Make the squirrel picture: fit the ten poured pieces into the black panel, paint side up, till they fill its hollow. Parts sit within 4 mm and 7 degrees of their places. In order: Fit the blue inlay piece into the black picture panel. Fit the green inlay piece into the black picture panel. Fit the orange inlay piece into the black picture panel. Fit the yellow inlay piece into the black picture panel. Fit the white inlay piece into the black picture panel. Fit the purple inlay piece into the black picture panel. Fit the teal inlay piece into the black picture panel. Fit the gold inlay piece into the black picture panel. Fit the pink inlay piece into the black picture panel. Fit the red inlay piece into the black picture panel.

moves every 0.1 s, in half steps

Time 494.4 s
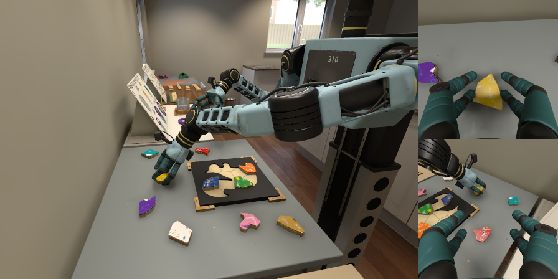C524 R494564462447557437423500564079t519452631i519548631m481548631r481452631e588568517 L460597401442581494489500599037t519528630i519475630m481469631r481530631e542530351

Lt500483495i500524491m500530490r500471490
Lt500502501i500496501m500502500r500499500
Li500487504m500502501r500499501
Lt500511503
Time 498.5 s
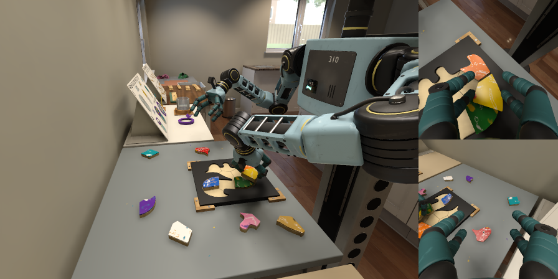C524 R494564462447557437423500564079t519452631i519548631m481548631r481452631e588568517 L535591401530581550585500448044t519530631i519470631m481469631r481530631e560525312

Lr500493500
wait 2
Lr500493499
hold
L504502505
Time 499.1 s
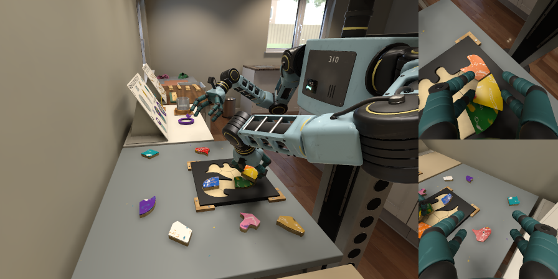C524 R494564462447557437423500564079t519452631i519548631m481548631r481452631e588568517 L535591401530581550585500448044t519530631i519470631m481470631r481530631e560525312

L505504507498502499500m500507498
L505506507
L502508504
L502510501m500507499
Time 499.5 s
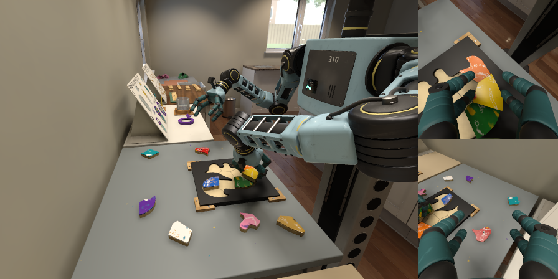C524 R494564462447557437423500564079t519452631i519548631m481548631r481452631e588568517 L535592402531581549585500447044t519530631i519470631m481470631r481530631e559526314

L500510500
L500508500r500493498
L500506500
L500506500
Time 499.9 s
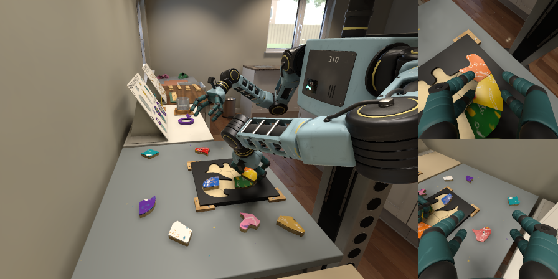C524 R494564462447557437423500564079t519452631i519548631m481548631r481452631e588568517 L535594402531581549585500447044t519530631i519470631m481469631r481530631e559527314

L502508501
L503506499m500508499r500493499
hold
L503500499
hold
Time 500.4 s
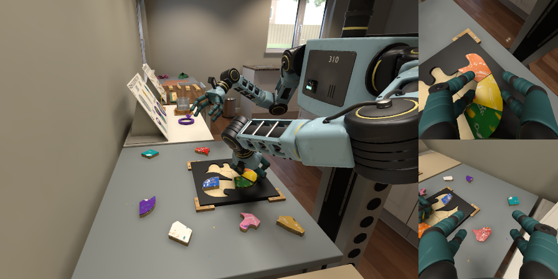C524 R494564462447557437423500564079t519452631i519548631m481548631r481452631e588568517 L535594402532581549585499447044t519530631i519470631m481469631r481530631e559527314

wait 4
L500500500t500506500i500494500m500502500r500499500
Lm500501500r500501500
Lm500501500r500502500
L503498499m500499500r500502501
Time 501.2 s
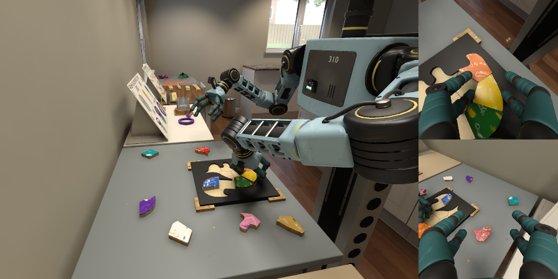C524 R494564462447557437423500564079t519452631i519548631m481548631r481452631e588568517 L535594402531581549585499447054t519536631i519465631m481469631r481531631e558527315

Lr500503501
Lm500498500r500503501
Lm500497500r500503500
Lm500496500r500503500
Lr500503500
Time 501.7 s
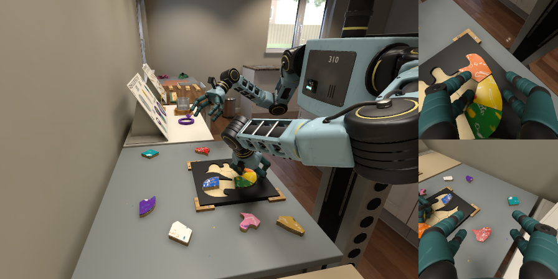C524 R494564462447557437423500564079t519452631i519548631m481548631r481452631e588568517 L535594402531581549585500447055t519536631i519464631m481465631r481535631e559527314

hold
Lr500501500
L503496499t500506500i500494500m500494500r500506500
L503478499t500514500i500485500m500485500r500514500
L501458498500498500500
L495448493500486500500m500491500
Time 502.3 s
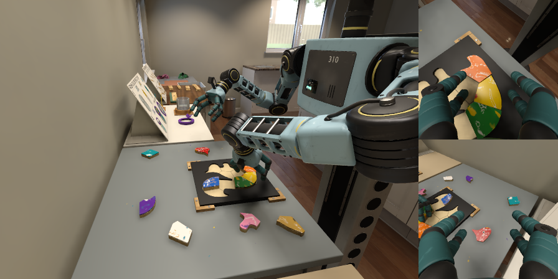C524 R494564462447557437423500564079t519452631i519548631m481548631r481452631e588568517 L535591402531581549585500447078t519548631i519453631m481453631r481546632e559526314

L487452483500470500500
L476464474500450500500
L466478467500434500500
L462490462500424500500
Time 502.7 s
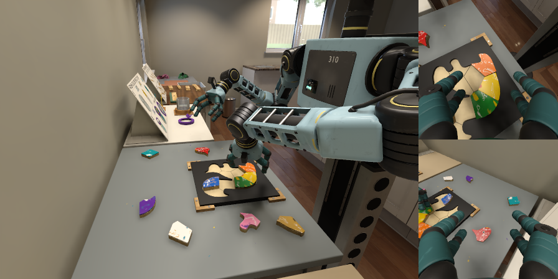C524 R494564462447557437423500564079t519452631i519548631m481548631r481452631e588568517 L530585399518581555595500470084t519550631i519450631m481450631r481550631e564522308

L459496458500420500500
L459498458500420500500e548482465
L459498458500420500500e538478474
L461498459499420502500e533482479
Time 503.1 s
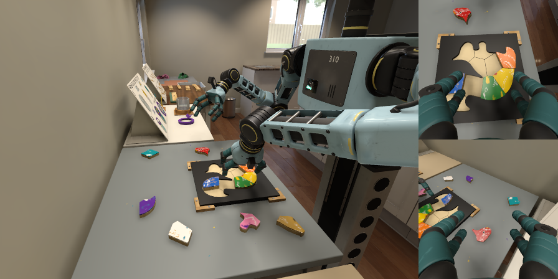C524 R494564462447557437423500564079t519452631i519548631m481548631r481452631e588568517 L522584391490582557598499517084t519550631i519450631m481450631r481550631e573519301

L461500459500420500500
L459498458500420500500
L459500458500420500500
L460498456499420502500
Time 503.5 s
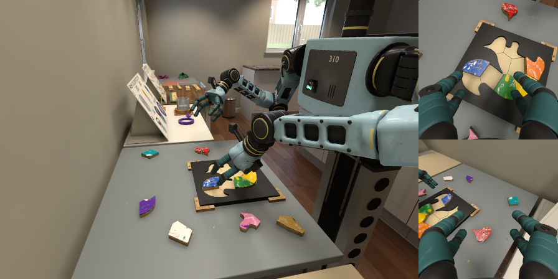C524 R494564462447557437423500564079t519452631i519548631m481548631r481452631e588568517 L515584384466582546580499560084t519550631i519450631m481450631r481550631e577518299

L460498456499418502500
L461498455499418502500
L461498455500418500500
L461500455498418499500e468514519
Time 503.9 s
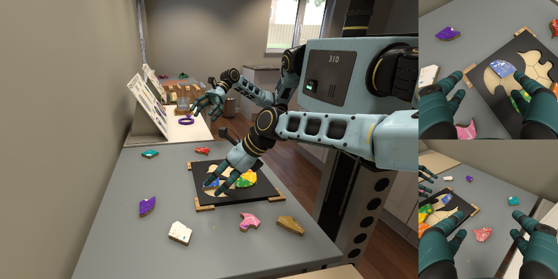C524 R494564462447557437423500564079t519452631i519548631m481548631r481452631e588568517 L507584376448582525543499590084t519550631i519450631m481450631r481550631e576521300

L461500455498418499500
L461500455497418501500
L463498456497418501500
L464500454498418499500
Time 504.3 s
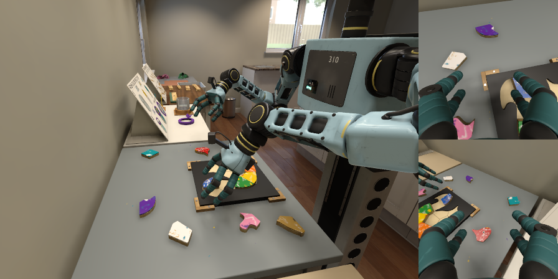C524 R494564462447557437423500564079t519452631i519548631m481548631r481452631e588568517 L500584368443582499496499600084t519550631i519450631m481450631r481550631e570524304

L466498455498418499500
L467500453498418499500
L468500456498418499500
L468500456498420499500
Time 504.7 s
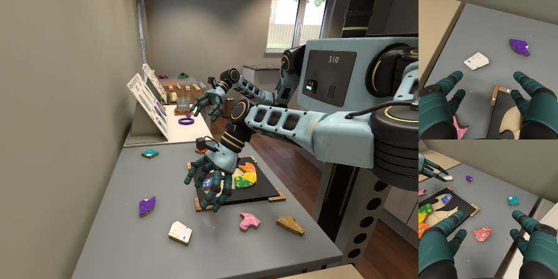C524 R494564462447557437423500564079t519452631i519548631m481548631r481452631e588568517 L494584359451583473450499586084t519550631i519450631m481450631r481550631e562527311

L469500457499420497500e451504553
L469498457499420497500e456506553
L469500457498418499500e455504557
L471502458500418500500e458512561
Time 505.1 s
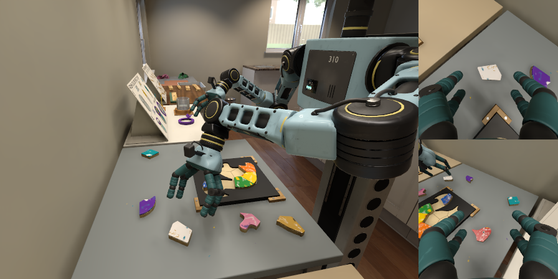C524 R494564462447557437423500564079t519452631i519548631m481548631r481452631e588568517 L488584351470583453415499553084t519550631i519450631m481450631r481550631e555528319

L473506459500420500500
L475510463501426498500
L478514466501436498500
L483522477500452500500
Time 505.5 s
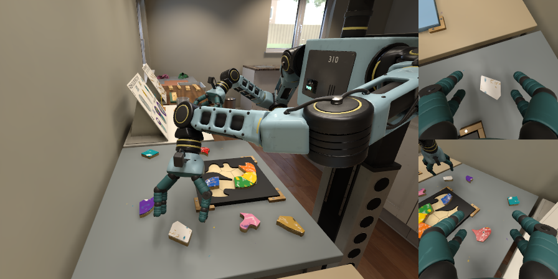C524 R494564462447557437423500564079t519452631i519548631m481548631r481452631e588568517 L483586344494583445401500511084t519550631i519450631m481450631r481550631e549530330

L492530486500468500500
L500526493
L502514497500494500500
hold
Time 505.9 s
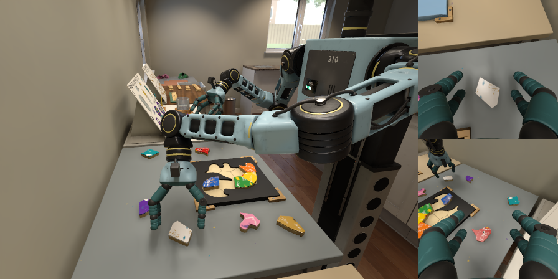C524 R494564462447557437423500564079t519452631i519548631m481548631r481452631e588568517 L482590342502583445400500496084t519550631i519450631m481450631r481550631e547531335

hold
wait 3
L503510499t500488500i500512500m500511500r500489500
L503522499
L504532500t500488500i500511500m500511500r500489500
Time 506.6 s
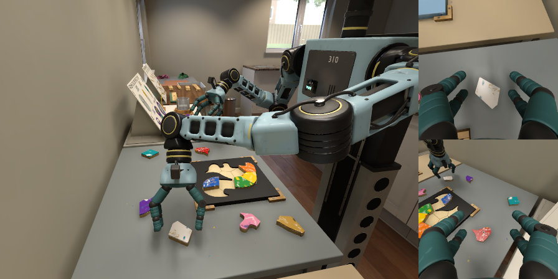C524 R494564462447557437423500564079t519452631i519548631m481548631r481452631e588568517 L482592342502583445400500496068t519541631i519457631m481457631r481543632e547532335

L504532500t500490500i500511500m500511500r500489500
L504528500t500495500i500505500m500510500r500491500
L503520499t500496500i500505500m500505500r500495500
L502512501i500504499m500503499r500497499
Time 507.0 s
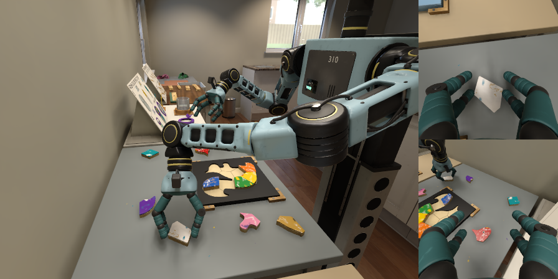C524 R494564462447557437423500564079t519452631i519548631m481548631r481452631e588568517 L482597342502583445400500496051t519533631i519466631m481467632r481534632e547534337

Lt500492499i500512498m500512498r500488498
Lt500487497i500520495m500521495r500479495
Lt500488497i500518496m500521495r500479495
Lt500506501i500493502m500502500r500498500
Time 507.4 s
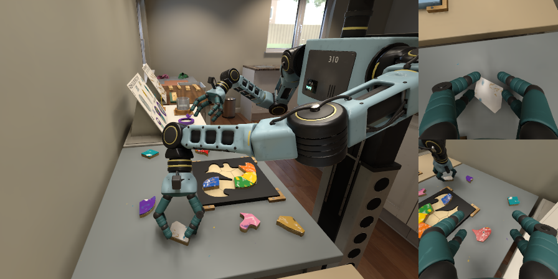C524 R494564462447557437423500564079t519452631i519548631m481548631r481452631e588568517 L482598342502583445400500496022t519521629i519483628m481468631r481532631e547534337

hold
hold
Lm500504500
Li500498500r500496500
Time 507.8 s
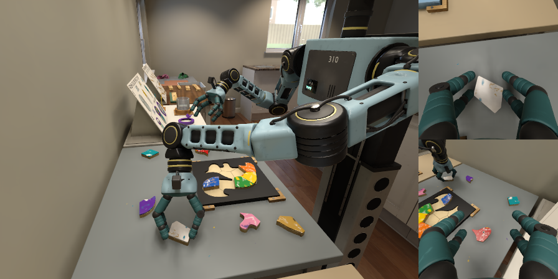C524 R494564462447557437423500564079t519452631i519548631m481548631r481452631e588568517 L482598342502583445400500496045t519531631i519470631m481467631r481533631e547534337

L502496497t500502501i500498500m500503500r500497500
L502484497t500502500
L503466499498502499500t500501500r500497499
L506446506498510499500i500499500m500504499
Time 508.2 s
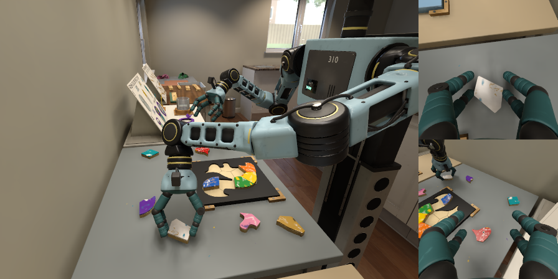C524 R494564462447557437423500564079t519452631i519548631m481548631r481452631e588568517 L482594342502583444400500497048t519532631i519469631m481467631r481533631e547533336

L509434512498524499500r500496499
L517444523498544499500
L521460535499564497500
L528480544499576497500
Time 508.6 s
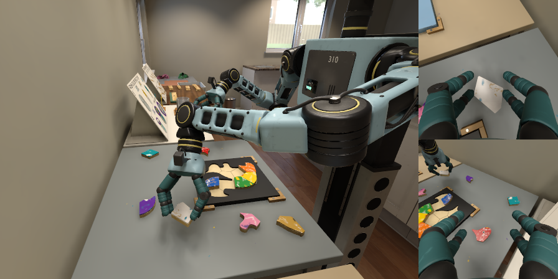C524 R494564462447557437423500564079t519452631i519548631m481548631r481452631e588568517 L484585347486583445403500525048t519532631i519468631m481467631r481533631e549529329

L528490548500580496500m500504500
L529496549500582496500r500495500
L528500551500582496500m500505500
L528500551502582497500
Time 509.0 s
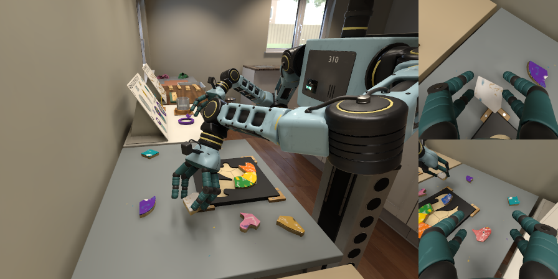C524 R494564462447557437423500564079t519452631i519548631m481548631r481452631e588568517 L488585356464583457426502567048t519532631i519468631m481467631r481533631e554527320

L530502552502582497500m500505499r500495499
L530500552502582497500
L530500552500582496500
L530500552503582495500m500505499
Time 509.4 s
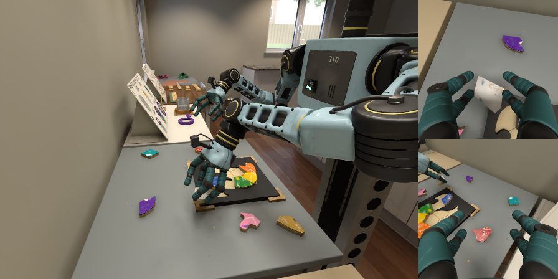C524 R494564462447557437423500564079t519452631i519548631m481548631r481452631e588568517 L493585365450584479466504594048t519532631i519468631m481467631r481533631e559526313

L530500552503582495500r500494499
L532500553503582495500
L532500553503582495500
L532500553505582496500
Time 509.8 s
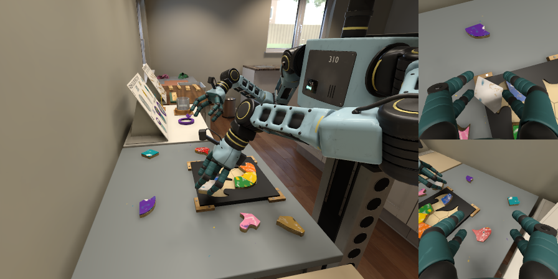C524 R494564462447557437423500564079t519452631i519548631m481548631r481452631e588568517 L498585375449586505514503599048t519532631i519468631m481467631r481533631e564524308

L532500553505582496500m500506500
L535500552505584496500
L535498552505584496500
L535498552506582494500
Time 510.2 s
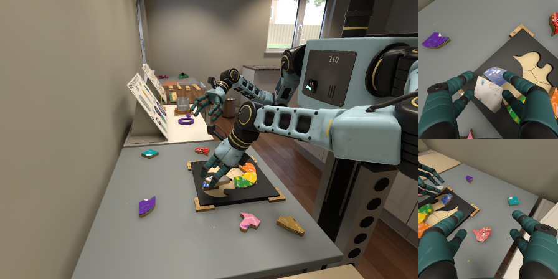C524 R494564462447557437423500564079t519452631i519548631m481548631r481452631e588568517 L504585385460587529559501580048t519532631i519468631m481467631r481533631e567522306

L535498552506582494500
L535498552506582494500m500507499e480490514
L536500550506582494500r500494500
L536498550506582494500
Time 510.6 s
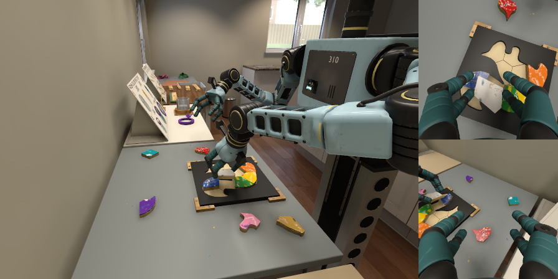C524 R494564462447557437423500564079t519452631i519548631m481548631r481452631e588568517 L510585394481587546590496543048t519532631i519468631m481467631r481533631e564521307

L536498550506584494500
L536498550506584494500r500493499
L537500549507582492500
L537502549507582492500
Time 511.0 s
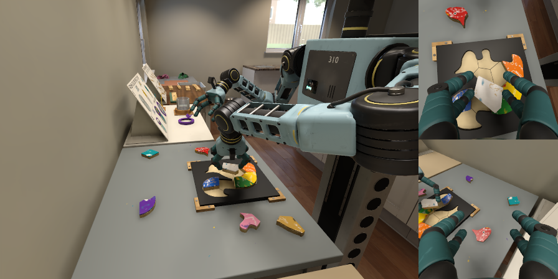C524 R494564462447557437423500564079t519452631i519548631m481548631r481452631e588568517 L517585402509586551600492495048t519532631i519468631m481467631r481533631e558523314

L538504547507580492500
L535508543506574494500m500507498r500493499
L532510537505566496500
L523520527504550498500
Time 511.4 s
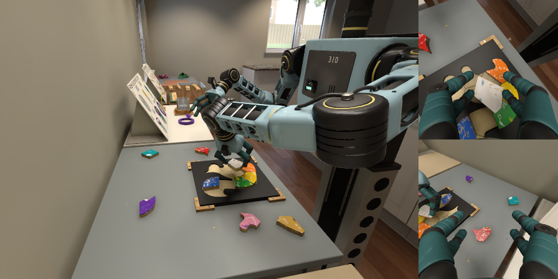C524 R494564462447557437423500564079t519452631i519548631m481548631r481452631e588568517 L523587410534583544588489453048t519532631i519468631m481468631r481533631e551527324

L517528519504534498500
L509524508501518498500m500507499
Lr500492499
hold
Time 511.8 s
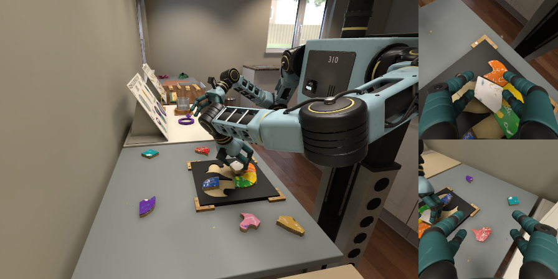C524 R494564462447557437423500564079t519452631i519548631m481548631r481452631e588568517 L525590411540583540582489443048t519532631i519468631m481468631r481533631e549530330

hold
hold
Lm500507500r500492498
hold
hold
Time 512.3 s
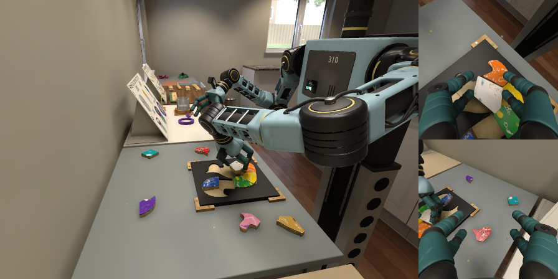C524 R494564462447557437423500564079t519452631i519548631m481548631r481452631e588568517 L525590411539583540582489444048t519532631i519468631m481467631r481532631e549530329

L503500499
L503504502502506501500m500508499
L502508504502510501500m500509499
L502510504500510500500
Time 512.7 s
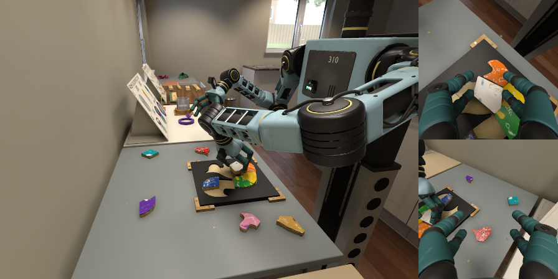C524 R494564462447557437423500564079t519452631i519548631m481548631r481452631e588568517 L525591412540582539580489441048t519532631i519468631m481467631r481532631e548530330

L502510501r500493499
L503508499
L503506499
L503504499
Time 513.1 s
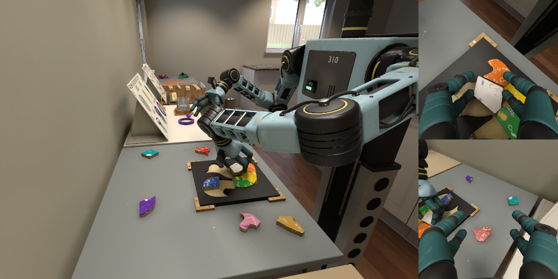C524 R494564462447557437423500564079t519452631i519548631m481548631r481452631e588568517 L525593412541583538579489440048t519532631i519468631m481467631r481532631e548531332

hold
hold
Lr500492500
hold
Lt500506500i500494500m500503499r500498500
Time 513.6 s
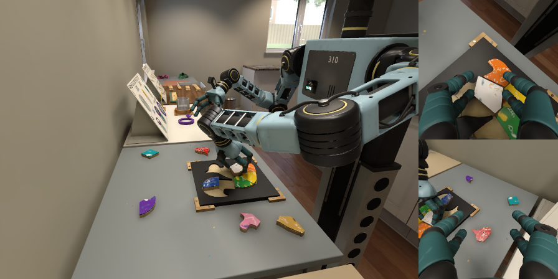C524 R494564462447557437423500564079t519452631i519548631m481548631r481452631e588568517 L525593412541583538579489440048t519532631i519468631m481468631r481533631e548531332

Lm500502499r500499500
L503496499m500501499r500500499
Lm500500499r500501500
Lm500499500r500501500
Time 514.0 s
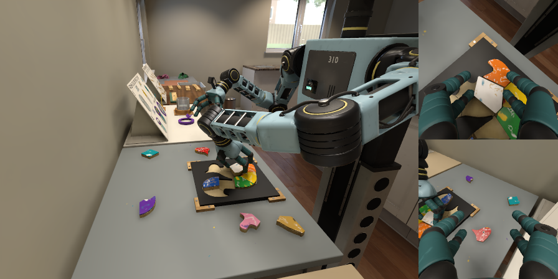C524 R494564462447557437423500564079t519452631i519548631m481548631r481452631e588568517 L525593412541583538579489440059t519538631i519463631m481467631r481534631e548531332

Li500499500m500498500r500502500
Lm500497501r500502500
Lm500496501r500503500
hold
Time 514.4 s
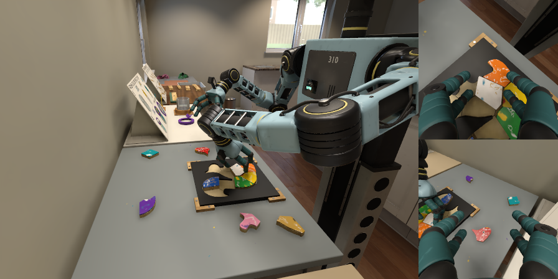C524 R494564462447557437423500564079t519452631i519548631m481548631r481452631e588568517 L525593412541583538579489440060t519538631i519462631m481463631r481537631e548531332

Lm500498500
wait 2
L502500497
L506500494
L508500491
L509498489
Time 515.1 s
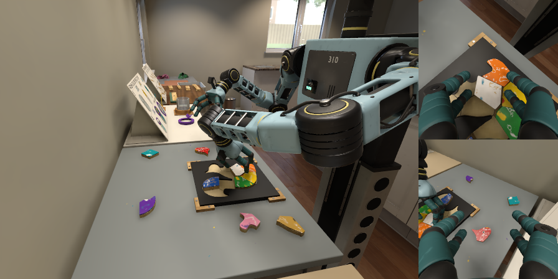C524 R494564462447557437423500564079t519452631i519548631m481548631r481452631e588568517 L525593411541583538579489440060t519538631i519462631m481462631r481538631e548531331

L509498489
L509498489
Le501492494
L506500494
